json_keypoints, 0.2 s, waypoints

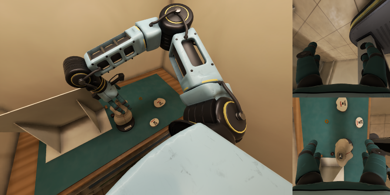R 399 -178 1110, -1 -41 -91, -96 25 -10, 112, tips 19 -65 131, 19 64 131, -19 65 131, -19 -65 131. L -78 289 505, -42 -12 -90, 62 -76 -19, 112, tips 19 66 131, 19 -66 131, -19 -66 131, -19 66 131. Base. Head -46 50. Camera 105 -54 1479, 44 -46 -77, -72 -70 0
{"right": {"points": [400.9, -128.1, 1219.5, 462.7, -194.5, 1117.0, 336.0, -161.0, 1103.5], "thumb": [18.5, -65.4, 131.4], "index": [18.6, 64.5, 131.4], "middle": [-18.6, 65.1, 131.3], "ring": [-18.6, -65.0, 131.4]}, "left": {"points": [-28.2, 304.0, 612.8, -37.4, 239.2, 492.5, -119.6, 339.1, 517.1], "thumb": [18.6, 66.1, 131.1], "index": [18.6, -66.1, 131.0], "middle": [-18.6, -66.1, 131.0], "ring": [-18.6, 66.1, 131.0]}, "base": [0.0, 0.0, 0.000], "head": [-0.797, 0.880]}

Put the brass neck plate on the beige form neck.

{"right": {"points": [399.9, -125.3, 1225.5, 463.0, -190.7, 1123.2, 335.8, -159.1, 1109.4], "thumb": [18.5, -65.6, 131.1], "index": [18.6, 65.7, 130.8], "middle": [-18.6, 65.8, 130.5], "ring": [-18.6, -65.8, 130.6]}, "left": {"points": [-28.3, 303.3, 613.8, -37.2, 238.7, 493.5, -119.5, 338.6, 518.0]}, "base": [-0.1, -0.2, -0.001], "head": [-0.794, 0.880]}
